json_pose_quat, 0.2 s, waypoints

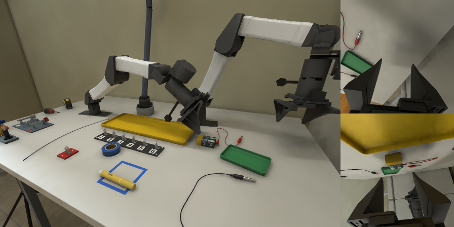R 245 336 64, 15 75 -64, -98 17 -3, 75. L 192 630 99, 5 -4 -100, -9 100 -4, 75. Camera 771 382 318, -89 -27 -36, -28 96 -3
{"right": {"position": [0.245, 0.336, 0.064], "rotation": [0.334, -0.587, 0.689, 0.263], "gripper": 0.075}, "left": {"position": [0.192, 0.630, 0.099], "rotation": [0.022, -0.045, 0.999, -0.019], "gripper": 0.075}}

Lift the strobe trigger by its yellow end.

{"right": {"position": [0.244, 0.336, 0.027], "rotation": [0.336, -0.584, 0.693, 0.257]}}
